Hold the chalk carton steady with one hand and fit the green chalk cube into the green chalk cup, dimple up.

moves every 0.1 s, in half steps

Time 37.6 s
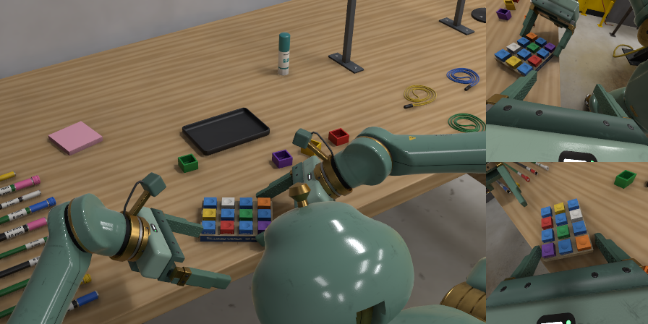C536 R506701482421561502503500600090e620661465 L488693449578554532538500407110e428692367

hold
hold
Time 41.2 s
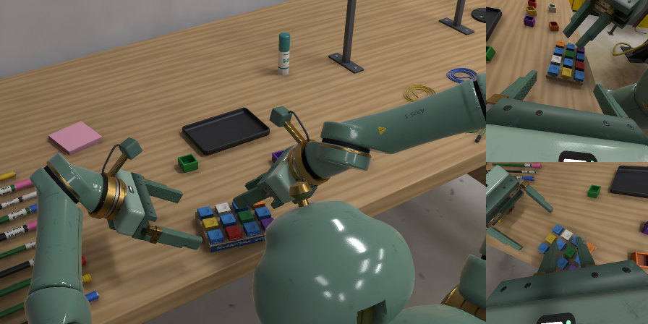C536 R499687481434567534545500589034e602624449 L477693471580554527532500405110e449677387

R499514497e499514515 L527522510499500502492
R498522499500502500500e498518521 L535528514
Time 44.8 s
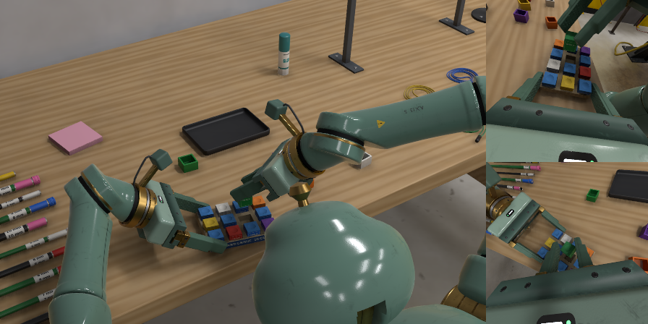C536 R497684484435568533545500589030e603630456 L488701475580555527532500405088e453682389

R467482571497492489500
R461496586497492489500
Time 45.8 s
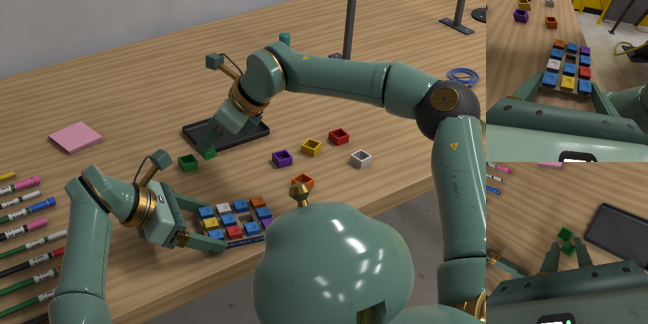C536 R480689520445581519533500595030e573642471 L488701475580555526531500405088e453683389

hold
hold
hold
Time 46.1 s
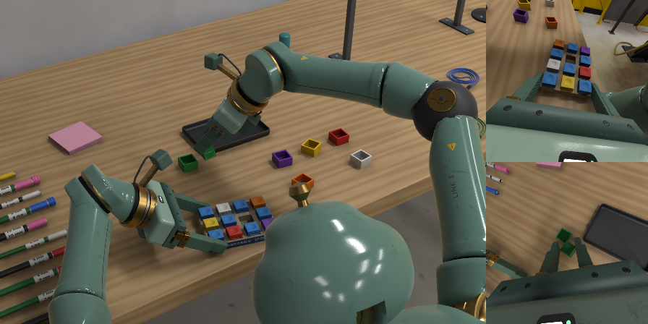C536 R480690520445581519533500594030e572643472 L488701475580555526531500405088e453683389

R503498499
hold
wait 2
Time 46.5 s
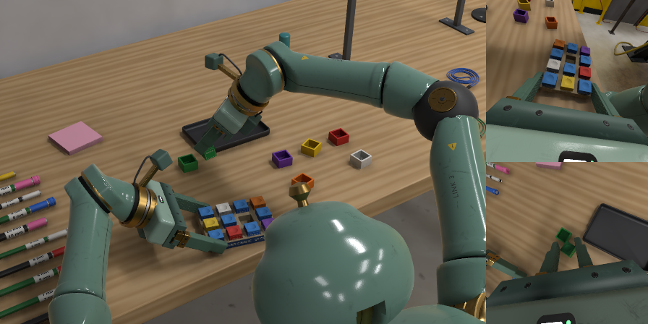C536 R480690520445581519533500594030e573643472 L488701475580555526531500405088e453683389

R484498496500498500500
R467498494500496500500e473512504
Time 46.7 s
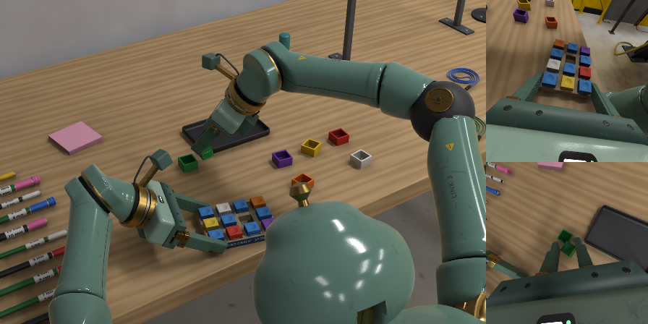C536 R477689520445581519532500595030e571643472 L488701475580555526531500405088e453683389

R464502499e468520508
R472504506e471518507
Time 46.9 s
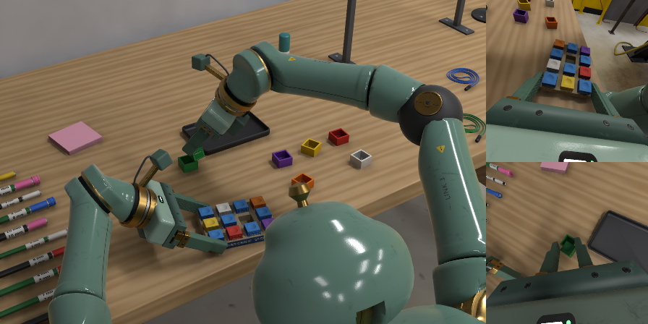C536 R474690520445581518531500595030e568645472 L488701475580554526531500405088e453683389

R478504507502500501500e477514506
R484504505e487512502
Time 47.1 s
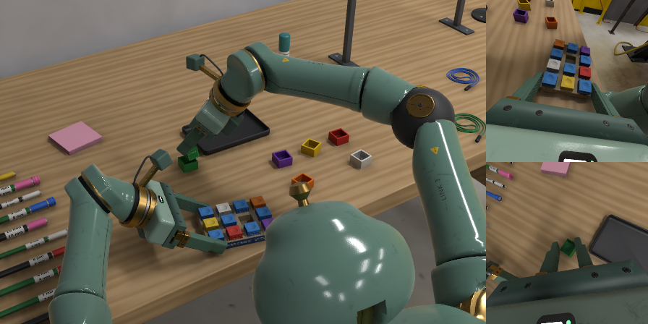C536 R471691521445581518531500595030e565646473 L488701475580555526531500405088e453682389

R489506503e488512505
R492504502e493512505
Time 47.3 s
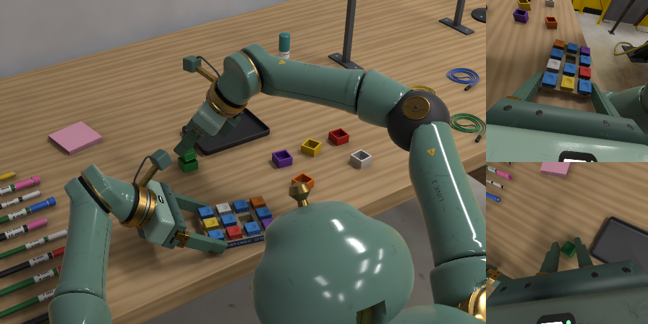C536 R470692521444581518531500595030e564648473 L488701475580555526531500405088e453682389

R495504502
R495506502
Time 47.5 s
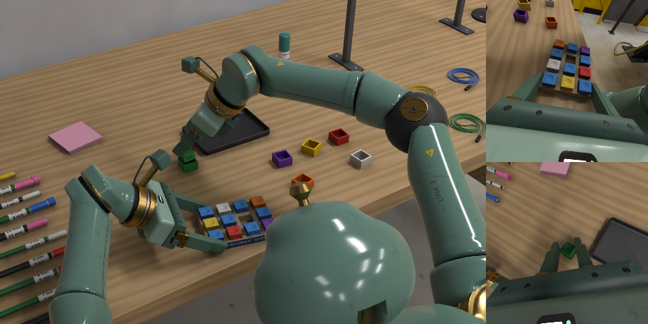C536 R470692521444581518531500595030e563649474 L488701475580554526531500405088e453682389

R498506499502500508500
R504506497505500516500
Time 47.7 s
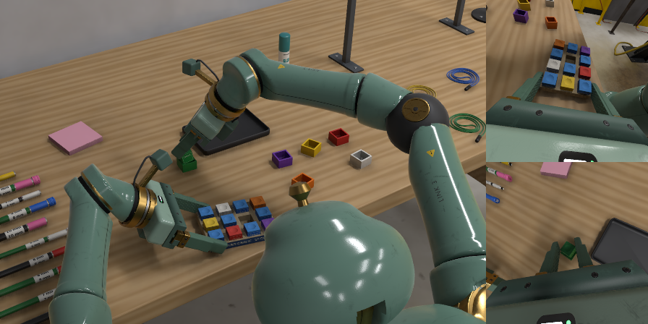C536 R469693521441579520531500595030e564649474 L488701475580554526531500405088e453682389

R506508497507500522500
R505508496507500522500
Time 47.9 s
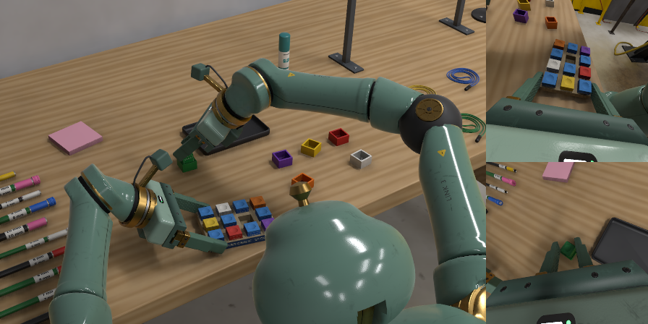C536 R470694521435573522531499595030e569651475 L488701475580554526531500405088e453682389

R505508496506500519500
R502508496504498514500
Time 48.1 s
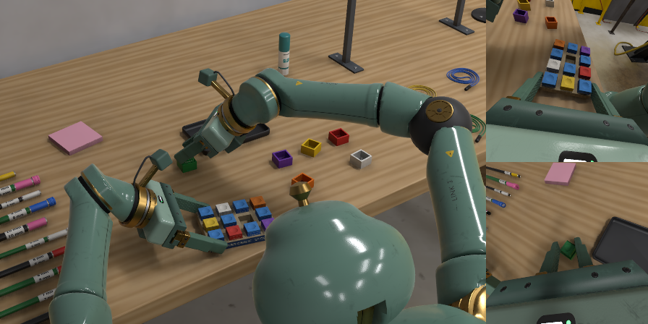C536 R470695521431568523531499595030e573652476 L488701475580554526531500405088e453682389

hold
R501502498499500502500
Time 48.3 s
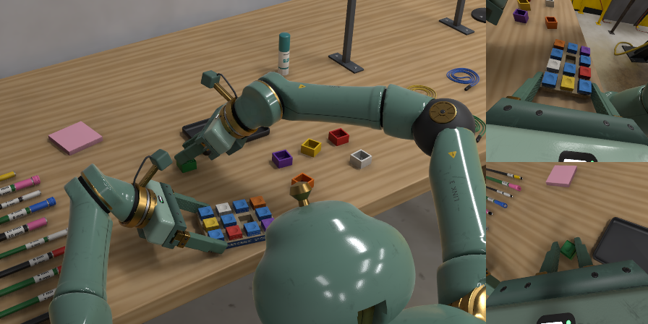C536 R470696521429567523531500595030e575653477 L488701475580554526531500405088e453682389

R501502498
hold
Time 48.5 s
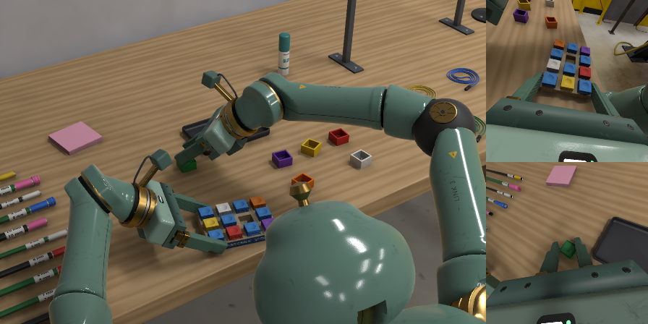C536 R470696521429567523531500595030e575653477 L488701475580554526531500405088e453682389

R501502498501500498521 L500500500500500500522
hold
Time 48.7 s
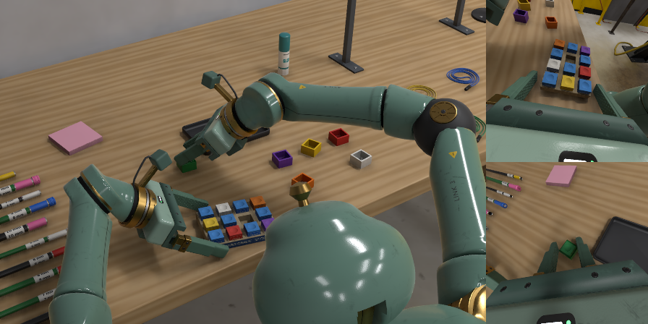C536 R470696521430567523531499595049e575653477 L487701475580554526531500405110e453682389

hold
hold
R501496498 L499498497
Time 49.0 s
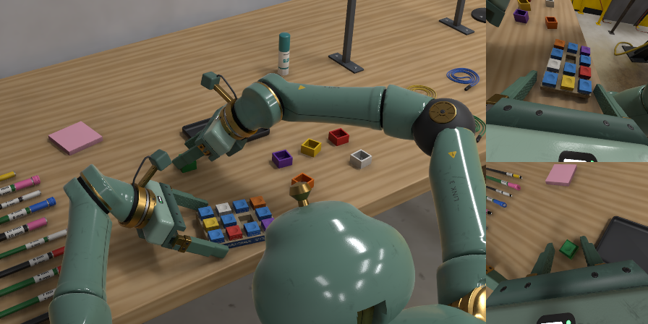C536 R470696521430567523531499595051e575653477 L487701475580554526531500405110e453682389

R505482498 L488488493
R512464495 L472478489
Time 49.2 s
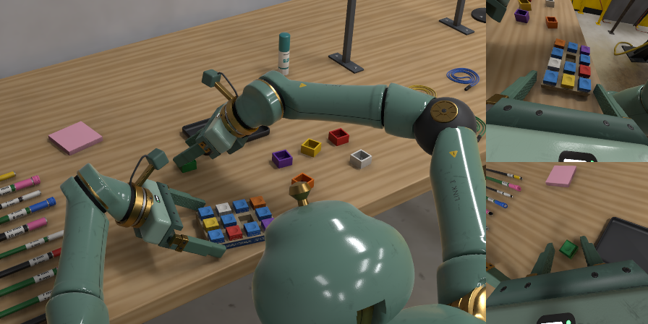C536 R471694521430567523531499595051e575652477 L485700474580554526531500405110e452682389

R525446491 L460464481
R539440487 L456456472
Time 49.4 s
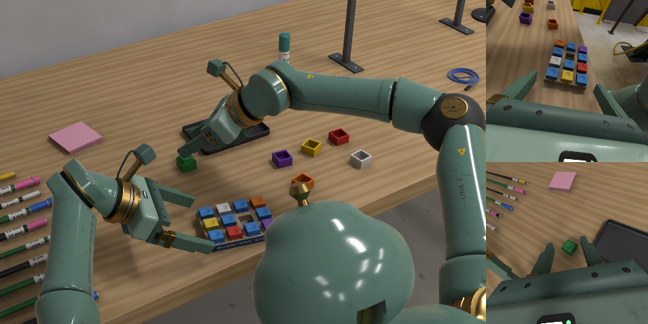C536 R474688520430567523531499595051e578650475 L481696472580554526531500405110e451680388

R550434483 L453448464
R551434481 L457446461
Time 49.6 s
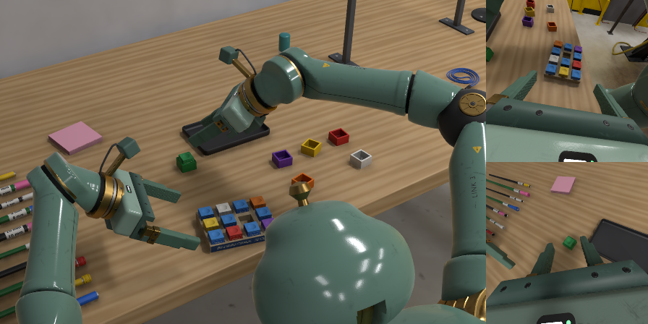C536 R480681518430567524531499595051e583647474 L475690468580554527532500405110e446678385

R540450485 L467458469
R525468491e523498494 L479472480
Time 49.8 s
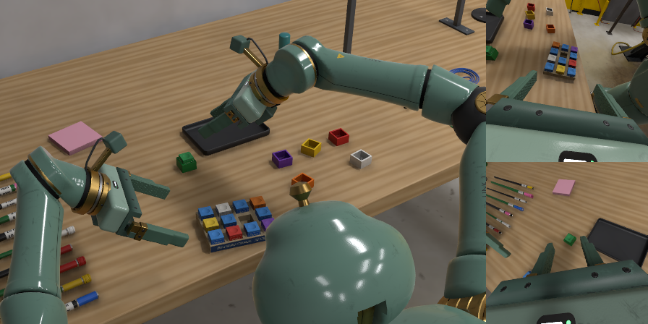C536 R484676517430567524531499595051e588645472 L472686465579554527532500405110e443675382

R512484495 L491488491
hold
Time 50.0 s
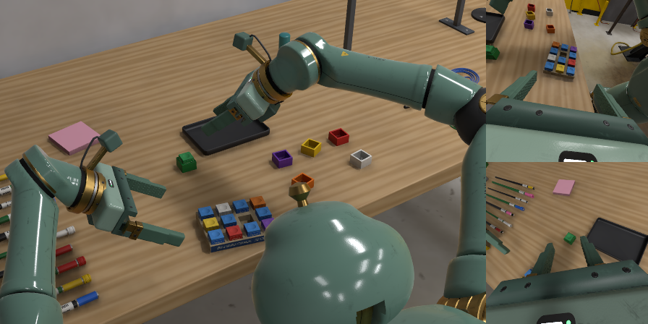C536 R484675517430567523531499595051e589646472 L471686465580554527532500405110e442675381

hold
hold
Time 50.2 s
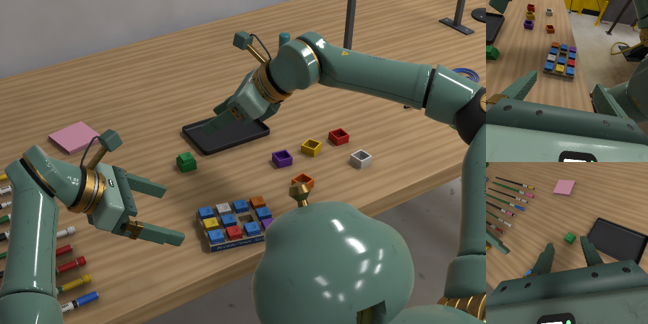C536 R484675516430567523531499595051e589646472 L471685465580554526532500405110e442675381

hold
hold
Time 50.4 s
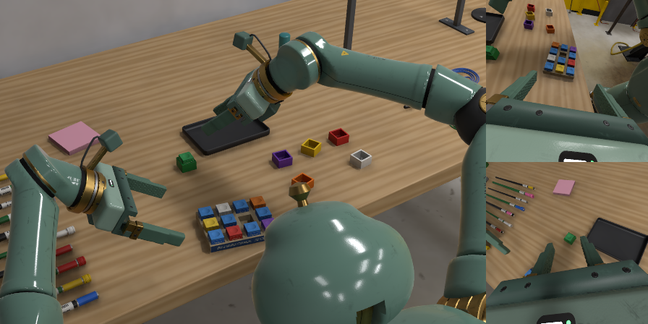C536 R484675517430567523531499595051e589646472 L471685465580554526531500405110e442675381

L501498498
hold
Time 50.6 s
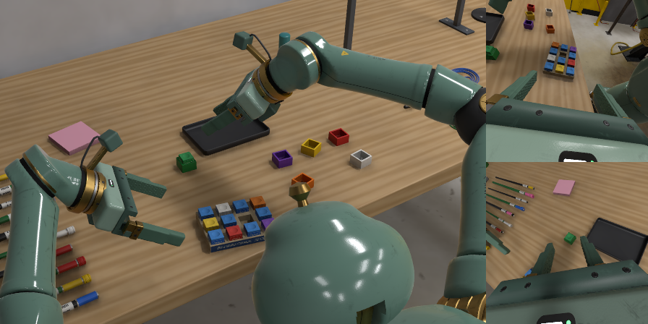C536 R484675517430567523531499595051e589646472 L471685465580554526531500405110e442675381

hold
hold
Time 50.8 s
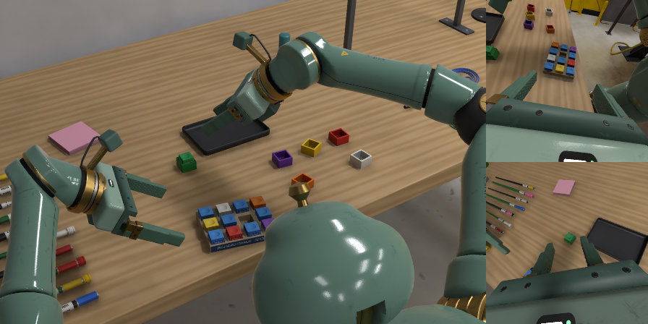C536 R484675517430567523531499595051e589646472 L471685465580554526531500405110e442675381

done
